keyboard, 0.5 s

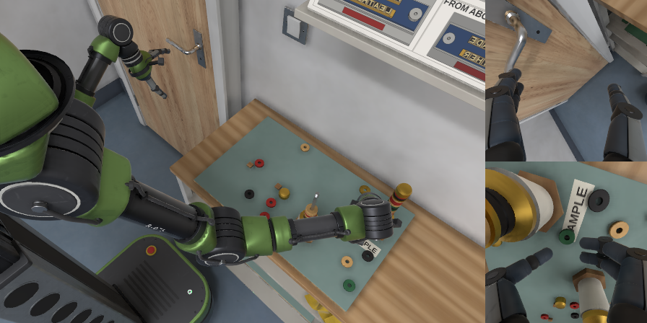R 311 914 382, 2 100 4, -40 5 -92, 36, tips 0 -27 130, 12 26 131, -12 26 131. L -282 778 883, 37 76 54, -3 59 -81, 126, tips 0 75 145, 12 -74 147, -12 -74 147. Base. Camera 1775, -2 83 56, 100 2 0

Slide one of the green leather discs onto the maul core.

R> f4 x1
